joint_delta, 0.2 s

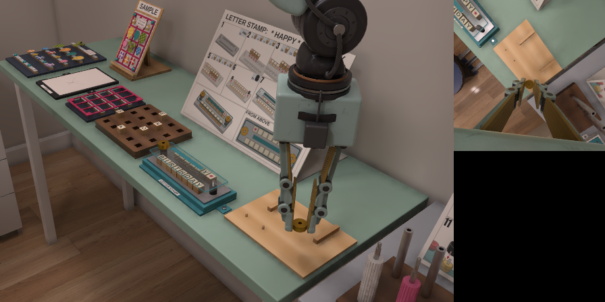R joints 35 56 76 0 47 -78, 808 -537 94, 1 0 -100, 68 -73 1, 24. Torso joints 146. Camera 269 -940 615, 57 64 -52, 76 -65 4

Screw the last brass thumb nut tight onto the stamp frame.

R481483534497490331490
